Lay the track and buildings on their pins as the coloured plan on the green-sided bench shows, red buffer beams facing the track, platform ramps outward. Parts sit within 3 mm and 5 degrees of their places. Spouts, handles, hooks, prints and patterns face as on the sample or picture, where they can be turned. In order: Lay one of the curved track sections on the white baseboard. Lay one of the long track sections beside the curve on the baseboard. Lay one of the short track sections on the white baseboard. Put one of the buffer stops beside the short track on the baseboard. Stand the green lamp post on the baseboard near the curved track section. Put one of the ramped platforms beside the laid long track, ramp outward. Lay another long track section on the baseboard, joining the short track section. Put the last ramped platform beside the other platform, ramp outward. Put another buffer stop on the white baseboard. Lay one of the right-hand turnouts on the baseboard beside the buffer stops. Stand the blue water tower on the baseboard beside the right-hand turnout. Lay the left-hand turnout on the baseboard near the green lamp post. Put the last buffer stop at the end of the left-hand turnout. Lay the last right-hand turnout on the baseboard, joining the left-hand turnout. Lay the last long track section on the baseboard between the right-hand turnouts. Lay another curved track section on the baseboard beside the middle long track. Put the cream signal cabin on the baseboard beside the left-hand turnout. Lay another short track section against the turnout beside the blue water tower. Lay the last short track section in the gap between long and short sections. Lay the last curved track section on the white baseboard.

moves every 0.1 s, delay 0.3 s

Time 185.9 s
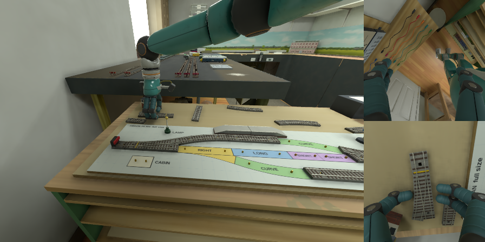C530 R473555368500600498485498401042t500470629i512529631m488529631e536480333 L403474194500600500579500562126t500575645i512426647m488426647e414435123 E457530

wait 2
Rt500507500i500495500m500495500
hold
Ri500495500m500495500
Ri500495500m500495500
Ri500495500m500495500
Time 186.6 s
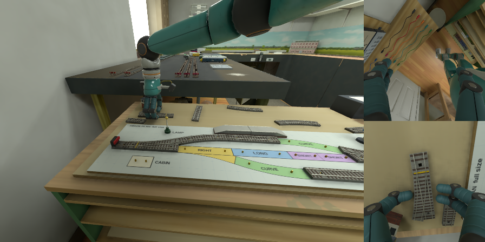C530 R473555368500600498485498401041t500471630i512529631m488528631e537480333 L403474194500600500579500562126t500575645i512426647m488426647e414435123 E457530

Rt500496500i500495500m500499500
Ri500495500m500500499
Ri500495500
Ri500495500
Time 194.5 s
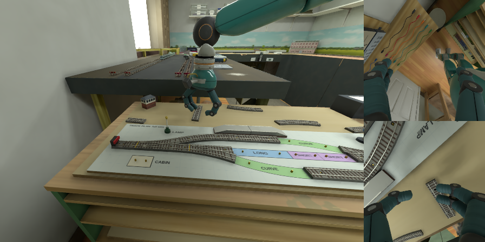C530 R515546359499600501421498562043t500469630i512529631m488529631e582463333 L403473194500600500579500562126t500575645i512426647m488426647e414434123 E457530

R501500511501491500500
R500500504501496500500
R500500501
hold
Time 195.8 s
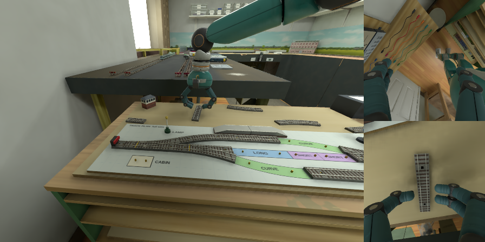C530 R515551374498600500403498525035t500474628i512526630m488526630e575469335 L403473194500600500579500562126t500575645i512426647m488426647e414434123 E457530

hold
hold
hold
Rt500504500i500496500m500496500
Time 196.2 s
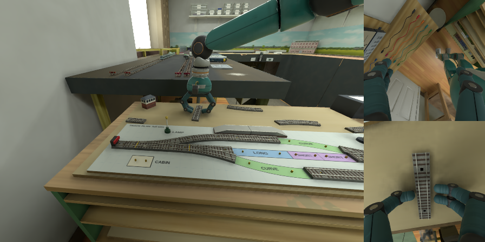C530 R515555374498600500403498525034t500474629i512525630m488525630e575471335 L403473194500600500579500562126t500575645i512426647m488426647e414434123 E457530

Rt500505500i500495500m500495500
R500499500t500505500m500495500
Rt500503500i500495500m500495500
Rt500502500i500495500m500495500
Rt500502500i500495500m500495500
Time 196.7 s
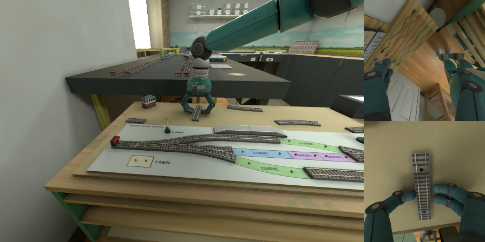C530 R515555374498600500403498525028t500477629i512522630m488522631e574471335 L403473194500600500579500562126t500575645i512426647m488426647e414434123 E457530

Rt500498500i500498500m500495500
Rt500501499i500499499m500499499
R500500500t500503498i500499499m500499499
R500494500t500505498i500497499m500498499e500493500
R500486499500501500500
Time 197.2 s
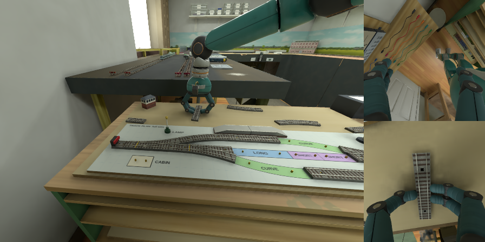C530 R515555374498600500403498525022t500479630i512518631m488518631e575471335 L403473194500600500579500562126t500575645i512426647m488426647e414434123 E457530

R497475495500504500500m500497499
R493470489500507500500t500504498i500496498m500496498
R489472483500511501500t500505498i500495498
R487482477500515500500t500506498m500495498
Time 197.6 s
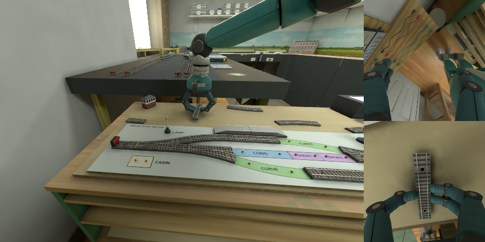C530 R515552374498600501403498525021t500479629i512517630m488517631e575469335 L403473194500600500579500562126t500575645i512426647m488426647e414434123 E457530

R489492481500513500500
R492498487500508500500t500507497i500494498m500494498
R497500494500504500500
R499500498t500508496i500493497m500493497
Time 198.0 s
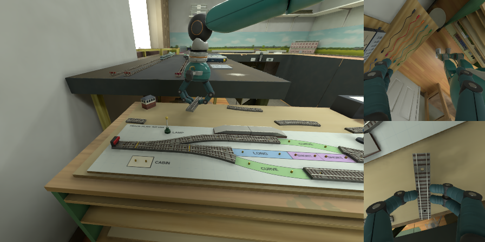C530 R511542367498600501408497540021t500479630i512517630m488517631e577464334 L403474194500600500579500562126t500575645i512426647m488426647e414435123 E457530

hold
Rt500510495i500492497m500492497
B499499499
B496495494
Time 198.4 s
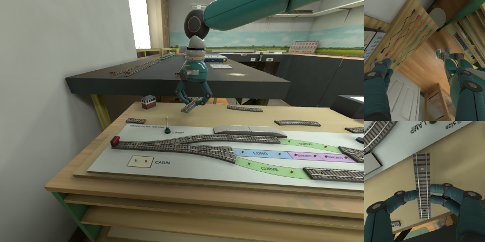C530 R509541364498600502412497547021t500479630i512517631m488517631e577463334 L403474194500600500579500562126t500575645i512426647m488426647e414435123 E457530

B489489484
B482481472
B476474463
B472471458
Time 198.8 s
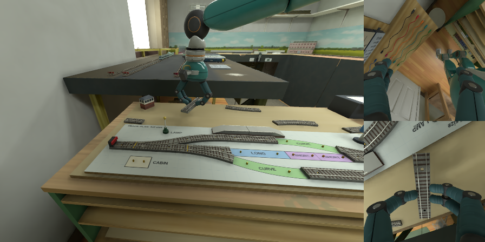C530 R510545362498600501412498548020t500479630i512517631m488517631e577467332 L403477193500600500579500561126t500575645i512426647m488426647e413438122 E457530

B471470457
B474473460
B478477466
B484484476
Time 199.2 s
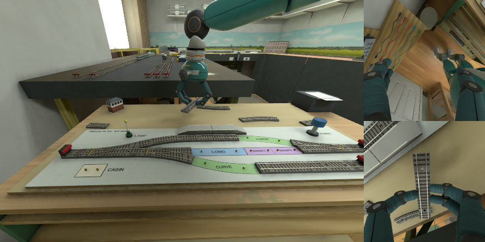C530 R514545361498600501413497549020t500479630i512517631m488517631e577467331 L405477194500600499580500560126t500575645i512426647m488426647e413438121 E457530

B492491487
hold
hold
hold
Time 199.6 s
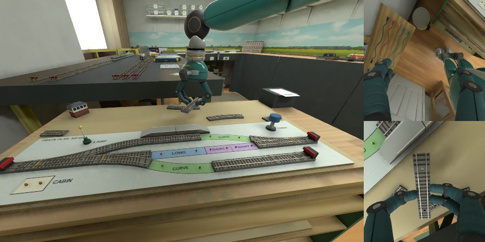C529 R510544360497600501412497547020t500479630i512517631m488517632e576467331 L405477190500600499579500562126t500575645i512426647m488426647e414438119 E457530

hold
hold
hold
hold
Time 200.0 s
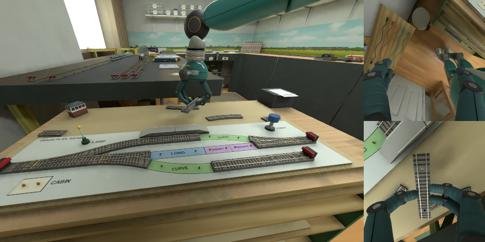C529 R509544360498600501411498546020t500479630i512517631m488517632e577467331 L404477189500600499578500562126t500575645i512426647m488426647e415438119 E457530

R499500499
R498500496500503500500
R495500491500506500500
R490500482500512500500
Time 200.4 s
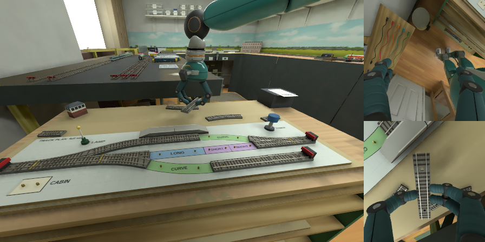C529 R509544360498600501411497546020t500479630i512517631m488517632e577467331 L404477189500600500578500562126t500575645i512426647m488426647e415438119 E457530

R485499473500518500500
R480499465500523500500
R476500460500527501500
R475500457500529501500
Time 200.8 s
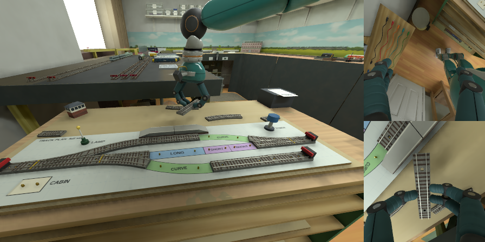C529 R506544354498600502418498558020t500479630i512517631m488517632e576467331 L404477189500600500578500562126t500575645i512426647m488426647e415438119 E457530

R476500456500529500500e479505504
R476500458499529500500e476505503
R477501461499527500500
R481503467500522500500
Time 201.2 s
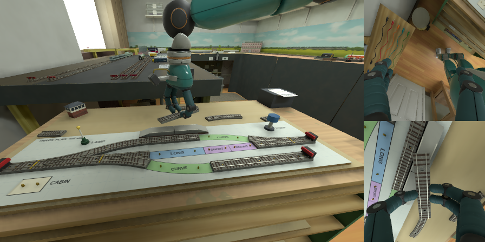C529 R497544339498600502443497582020t500479630i512517631m488517632e571469332 L404477189500600500578500562126t500575645i512426647m488426647e415438119 E457530

R487508475500517500500
R492510485500511501500
R496510493
R499506498500501500500
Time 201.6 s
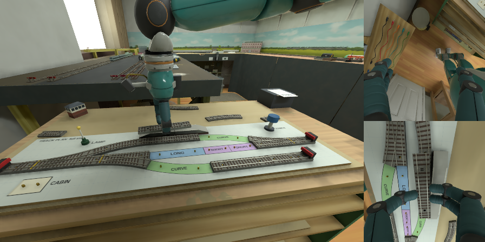C529 R488546321500600502480498598020t500479630i512517631m488517632e561472333 L404477189500600499578500562126t500575645i512426647m488426647e415438119 E457530

R500502500
hold
hold
hold
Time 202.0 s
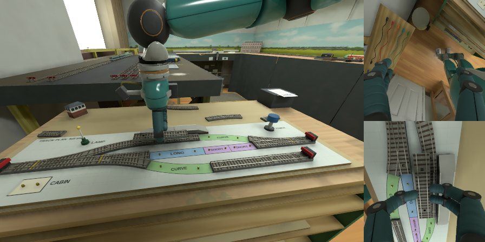C529 R486549318500600503487497599020t500479630i512517631m488517632e558475333 L404477189500600500578500562126t500575645i512426647m488426647e415438119 E457530

R504500497
R509501494
R515501489499500500500
R520502485
R520503485
R517506487i500491496m500492496
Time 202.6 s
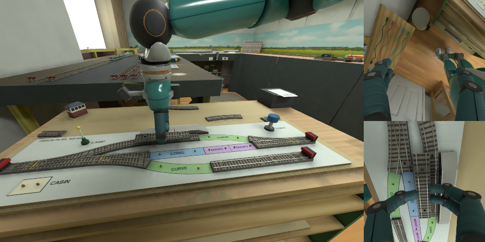C529 R488549317500600503487497599020t500479630i512517631m488517632e560475333 L404477189500600500578500562126t500575645i512426647m488426647e415438119 E457530

R511507492
R505508497499499499500
R502508500
R500508500500500500500
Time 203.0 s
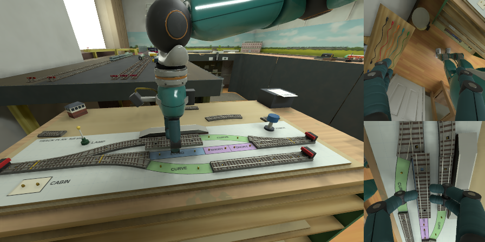C529 R496551311499600502487498599020t500479630i512517631m488517631e566475332 L404477189500600500578500562126t500575645i512426647m488426647e415438119 E457530

R500507500
R500506499
R500505499
R500504500
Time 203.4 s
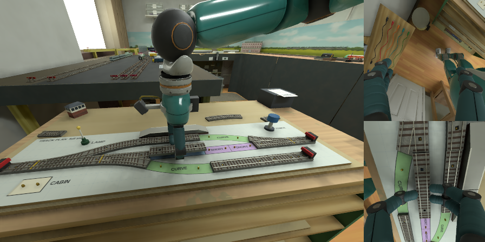C529 R497554310500600501486499599020t500479630i512517631m488517631e566477332 L404477189500600500578500562126t500575645i512426647m488426647e415438119 E457530

R500503500
hold
hold
Rt500505498i500496498m500496498
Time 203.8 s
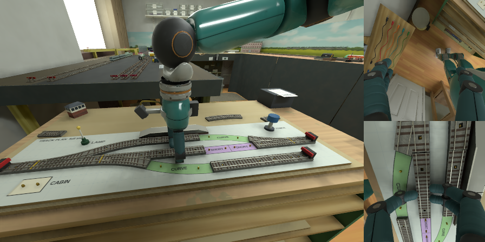C529 R497556310500600501486499599020t500479630i512517631m488517631e566478332 L404477189500600500578500562126t500575645i512426647m488426647e415438119 E457530

Rt500500501i500499500m500499500
Rt500498500i500502500m500502500
Rt500497500i500503500m500503500
Rt500495500i500505500m500505500
Rt500493500i500509500m500509500
Rt500496499i500507499m500507499
